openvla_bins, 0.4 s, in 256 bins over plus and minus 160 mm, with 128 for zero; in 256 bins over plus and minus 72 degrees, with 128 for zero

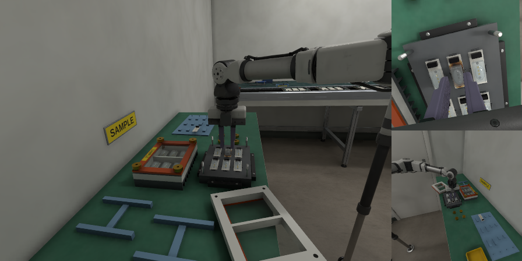R 102 44 663, 6 93 36, 97 2 -23, 21. Base. Camera 346, -6 -93 -36

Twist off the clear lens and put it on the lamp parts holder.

130 139 132 128 127 128 49 128 128 128
